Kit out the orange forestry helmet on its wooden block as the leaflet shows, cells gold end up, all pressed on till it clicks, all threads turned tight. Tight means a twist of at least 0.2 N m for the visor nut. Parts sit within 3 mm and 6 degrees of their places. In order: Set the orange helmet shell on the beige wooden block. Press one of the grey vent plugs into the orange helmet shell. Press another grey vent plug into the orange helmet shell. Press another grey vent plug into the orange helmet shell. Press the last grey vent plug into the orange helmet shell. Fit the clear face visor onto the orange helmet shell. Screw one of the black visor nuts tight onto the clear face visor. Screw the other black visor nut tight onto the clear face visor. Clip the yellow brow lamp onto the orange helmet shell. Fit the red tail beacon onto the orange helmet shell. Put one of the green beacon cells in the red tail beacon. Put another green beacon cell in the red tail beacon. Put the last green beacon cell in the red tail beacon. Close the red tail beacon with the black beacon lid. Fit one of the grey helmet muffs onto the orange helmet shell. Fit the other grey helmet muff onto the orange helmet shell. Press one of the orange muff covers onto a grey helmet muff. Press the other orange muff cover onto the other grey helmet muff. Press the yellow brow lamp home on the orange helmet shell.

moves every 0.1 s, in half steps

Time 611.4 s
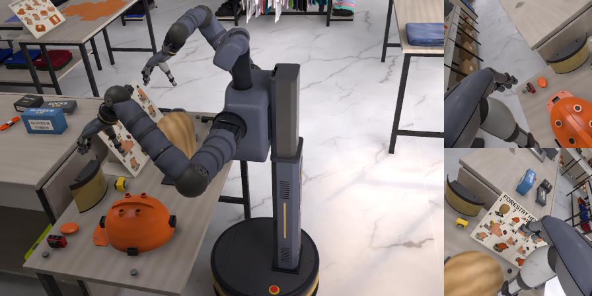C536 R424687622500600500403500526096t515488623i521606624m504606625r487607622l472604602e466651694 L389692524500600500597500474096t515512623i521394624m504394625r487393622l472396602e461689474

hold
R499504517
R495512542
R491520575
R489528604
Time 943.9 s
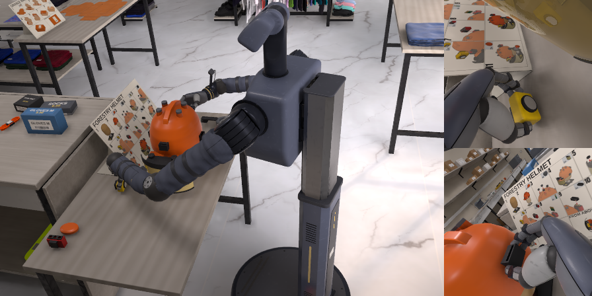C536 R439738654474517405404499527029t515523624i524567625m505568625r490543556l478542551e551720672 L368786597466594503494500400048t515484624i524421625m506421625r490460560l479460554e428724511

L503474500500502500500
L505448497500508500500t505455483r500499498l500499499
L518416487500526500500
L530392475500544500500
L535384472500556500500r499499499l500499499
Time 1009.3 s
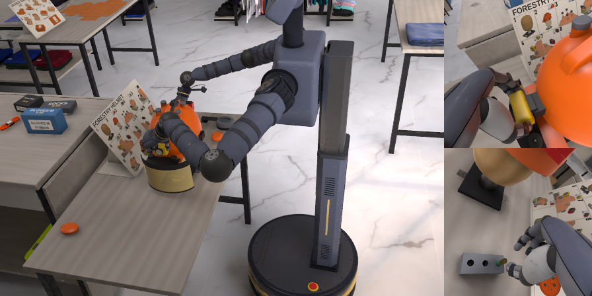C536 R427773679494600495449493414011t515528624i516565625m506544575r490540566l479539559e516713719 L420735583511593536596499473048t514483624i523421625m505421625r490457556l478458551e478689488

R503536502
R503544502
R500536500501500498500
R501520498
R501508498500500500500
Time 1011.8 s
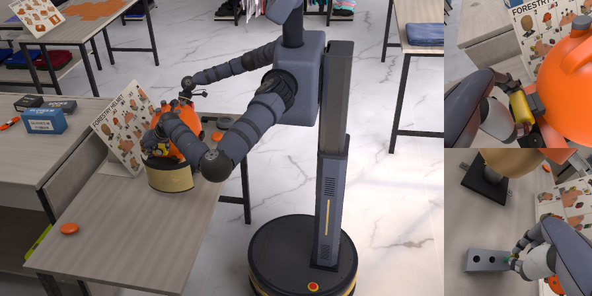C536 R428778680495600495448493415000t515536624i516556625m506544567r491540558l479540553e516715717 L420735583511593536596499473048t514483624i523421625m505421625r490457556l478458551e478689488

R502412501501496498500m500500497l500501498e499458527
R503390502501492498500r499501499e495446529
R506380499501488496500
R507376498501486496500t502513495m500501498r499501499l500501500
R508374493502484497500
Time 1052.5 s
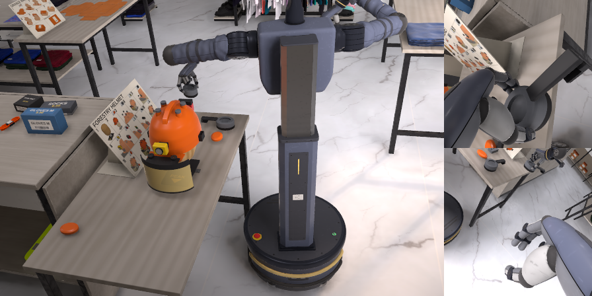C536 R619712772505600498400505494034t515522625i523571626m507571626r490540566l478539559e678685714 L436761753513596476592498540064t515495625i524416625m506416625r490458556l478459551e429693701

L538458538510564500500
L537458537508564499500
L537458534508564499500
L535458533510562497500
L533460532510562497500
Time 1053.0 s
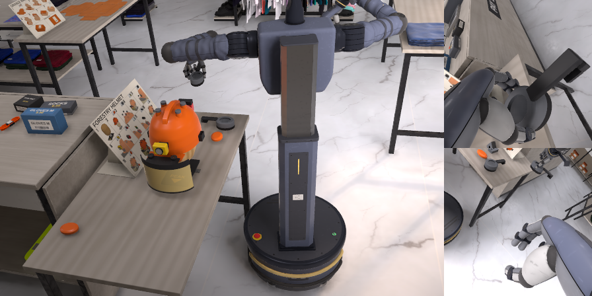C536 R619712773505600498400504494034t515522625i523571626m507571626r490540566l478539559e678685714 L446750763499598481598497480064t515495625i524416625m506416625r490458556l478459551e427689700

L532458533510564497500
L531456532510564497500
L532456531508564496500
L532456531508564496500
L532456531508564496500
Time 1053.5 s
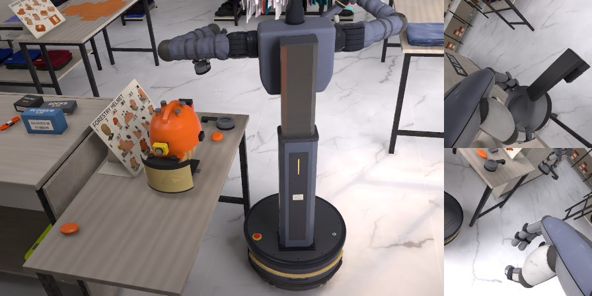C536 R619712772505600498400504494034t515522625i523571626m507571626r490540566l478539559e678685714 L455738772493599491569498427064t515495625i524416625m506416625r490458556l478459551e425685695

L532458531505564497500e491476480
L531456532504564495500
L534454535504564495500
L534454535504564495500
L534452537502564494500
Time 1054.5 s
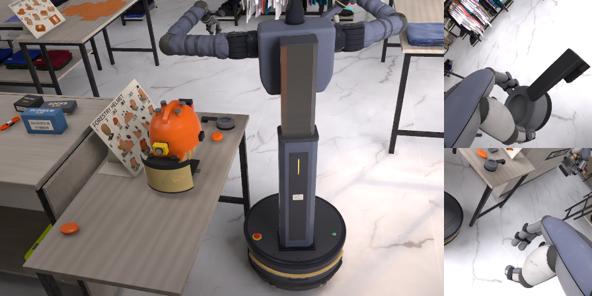C536 R619712772505600498400505494034t515522625i523571626m507571626r490540566l478539559e678685714 L475712793498600501456500410064t515495625i524416625m506416625r490458556l478459551e428681703

L545444546498550496500
L535456536500536497500e535484559
L519474518501518498500e519486531
L505490504500506500500
L497500498500500500500
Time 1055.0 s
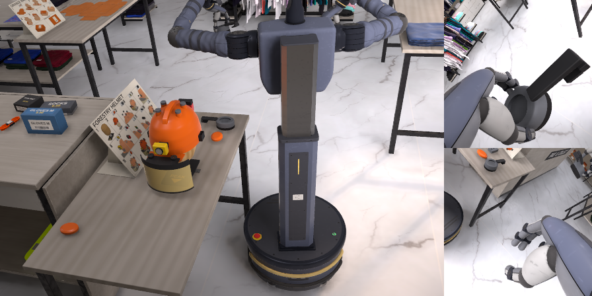C536 R619712773505600498400504494034t515522625i523571626m507571626r490540566l478539559e678685714 L483702801500600500432500427064t515495625i524416625m506416625r490458556l478459551e435679716

L498500499
hold
Lt502453489m500525494r499499500l500499500 B500500503
B500500509
B500500517
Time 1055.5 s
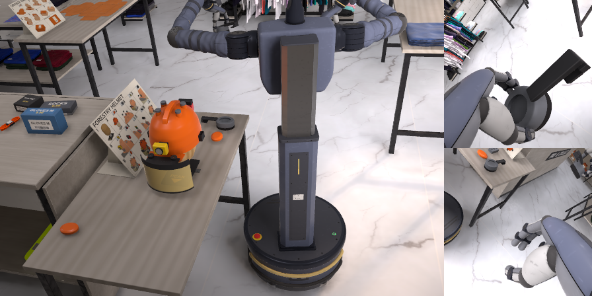C536 R618712773505600498400504493034t515522625i523571626m507571626r490540566l478539559e678685715 L482702800500600500433500426064t514495625i524416625m506415625r490457556l478458551e434679715

B500500524
L496500499 B500500530
R497500500 B500500536
L498498499 B500500542
L500498497 B500500548
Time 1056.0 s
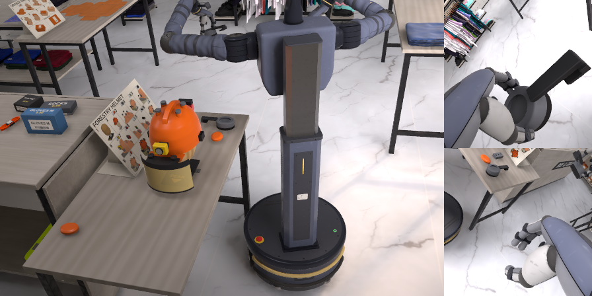C536 R602712780505600498402504481034t515522625i523571626m507571626r490540566l478539559e669685729 L463702790500600500443500418064t514495625i524416625m506415625r490457556l478458551e427679699

R498498499 B500500553
B500500558
B500500562
R498500499 L498498499 B500500567
Lt505453489 B500500571
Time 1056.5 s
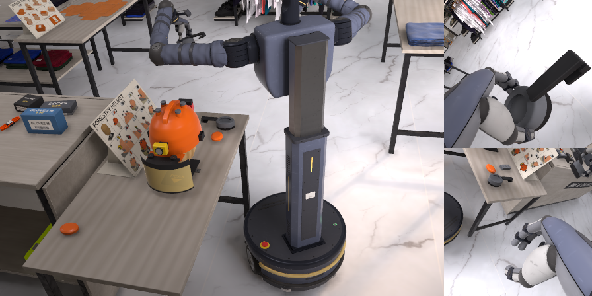C536 R571712786505600499409504459034t515522625i523571626m507571626r490540566l478539559e647685752 L434702765500600500462500407064t514495625i524416625m506415625r490457556l478458551e419679669

B500500575
L500500497 B500500577
B500500580
B499500582
L501498498 B499500584
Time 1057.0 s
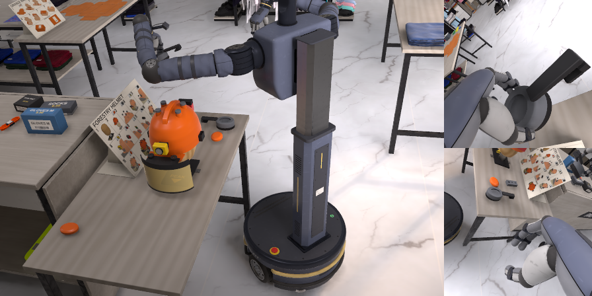C536 R530712784505600501425504434034t515522625i523571626m507571626r490540566l478539559e613685774 L405703723500600500491500400064t515495625i524416625m506415625r490457556l478458551e419679627

B500500584
B500500585
B500500584
B500500584
B500500582
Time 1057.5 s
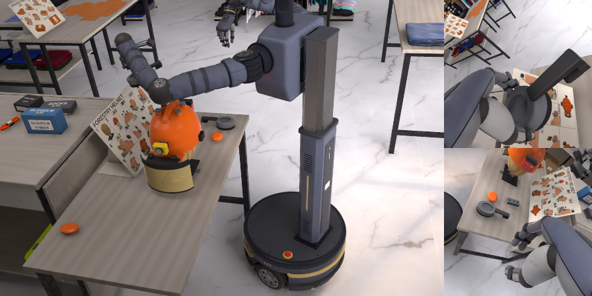C536 R488712768505600502449504414034t515522625i523571626m507571626r490540566l478539559e570685785 L389703671500600500523500403064t515495625i524416625m506415625r490457556l478458551e433679584

B500500581
B500500578
B500500575
B500500572
L502498501 B500500568
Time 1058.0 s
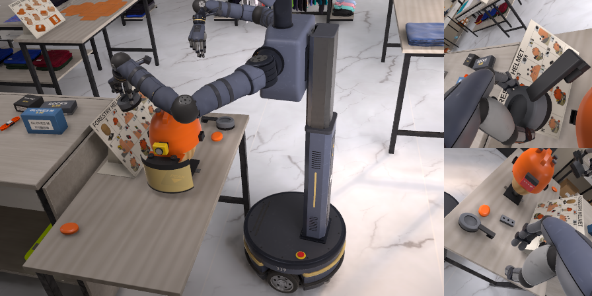C536 R456712743504600504476505403034t515522625i523571626m507571626r490540566l478539559e530685783 L389703621500600500550500414064t515495625i524416625m506416625r490457556l478458551e456679551

B500500564
B500500559
B500500554
L500498503 B499500548
B499500543
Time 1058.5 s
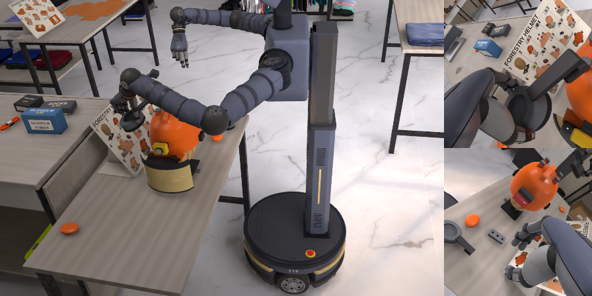C536 R438712719503600505498505400034t515522625i523571626m507571626r490540566l478539559e501685774 L399703586500600500568500427064t515495625i524416625m506416625r490457556l478458551e480679531

B500500537
B501500531
R500500503 B500500524
B500500517
R502500504 L499498504 B500500510
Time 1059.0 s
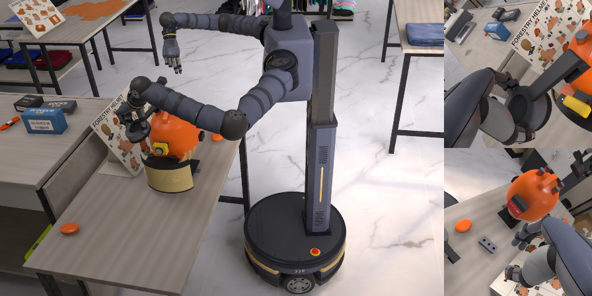C536 R431712706502600505509505400034t515522625i523571626m507571626r490540566l478539559e488685767 L406703569500600500575500434064t515495625i524416625m506416625r490457556l478458551e493679523

B499500504
R500500503 L500498503 B493500501
B483500500
B471500500
B460500501
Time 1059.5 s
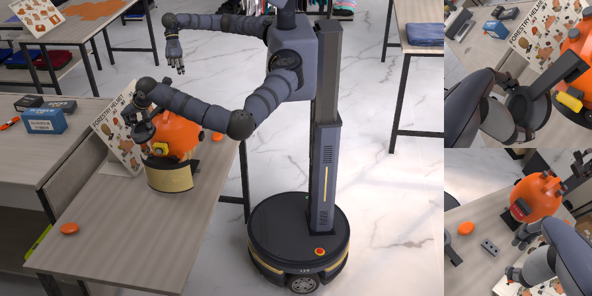C536 R436713705503600505510504401034t515522625i523571626m507571626r490540566l478539559e494685766 L412703568501600500576500435064t515495625i524416625m506415625r490457556l478458551e500679523

B450500501
B443500501
B438500501
B436500501
B436500500
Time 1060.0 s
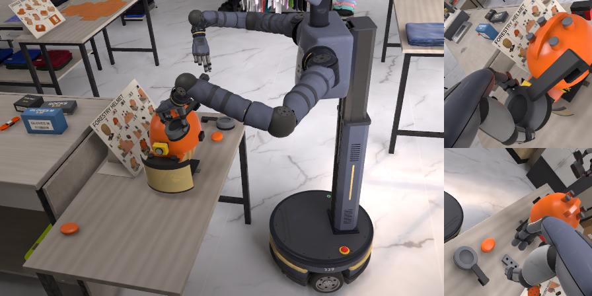C536 R469712704502600505510504401034t515522625i523571626m507571626r490540566l478539559e525685766 L445702567500600500576500435064t515495625i524416625m506416625r490457556l478458551e531679522

B438500500
B443500500
B451500501
B461500501
B471500500
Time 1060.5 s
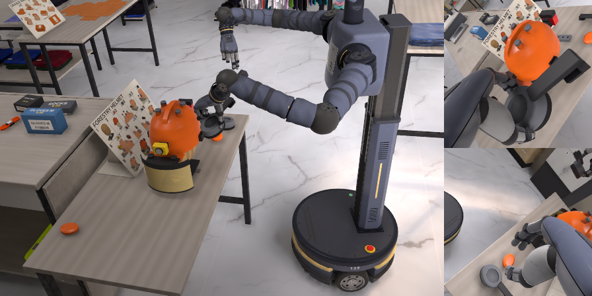C536 R498712704502600505510504401034t515522625i523571626m507571626r490540566l478539559e554685765 L475702567500600500576500435064t515495625i524416625m506416625r490457556l478458551e561679522

Lt505453489 B483500500
B494500497
B500500485
B501500467
R501500506 L498500506 B501500451
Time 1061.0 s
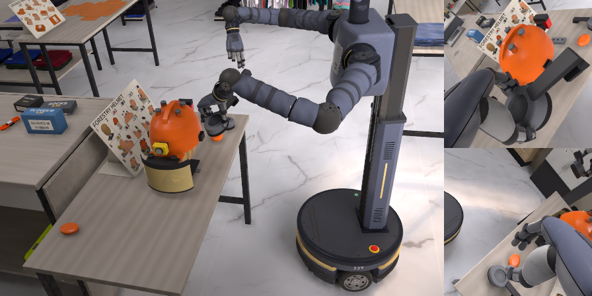C536 R503712706502600505507505400034t515522625i523571626m507571626r490540566l478539559e563685768 L476703570500600501574500433064t516495625i524416625m506416625r490457556l478458551e559679525

L503496510498502499500 B500500441
B500500437
R502500501 B500500441
B500500451
B500500467
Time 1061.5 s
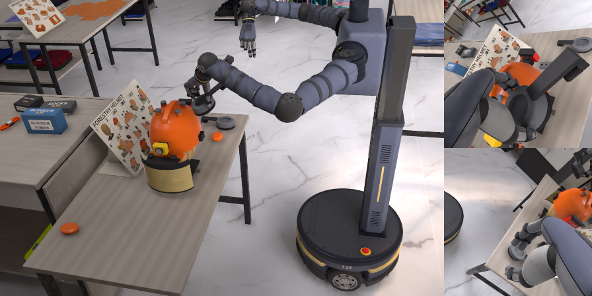C536 R521712735503600504484504401034t515522625i523571626m507571626r490540566l478539559e591685779 L462702609501600500556499417064t516495625i524416625m506416625r490457556l478458551e534679543

B500500485
R499498494 L502498494502498501500
hold
Lt502453489i498525496
hold
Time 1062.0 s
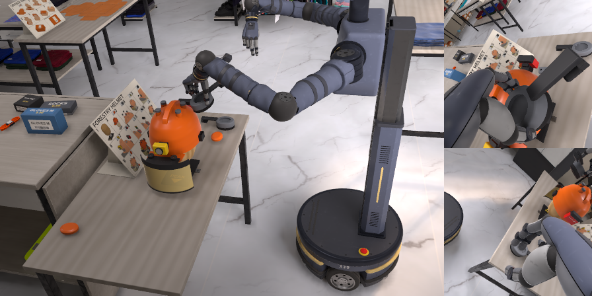C536 R523712737503600504481504402034t515522625i523571626m507571626r490540566l478539559e594685780 L462702612500600500555500416064t516495625i524416625m506416625r490457556l478458551e532679545

hold
hold
hold
hold
L513518506505486497500
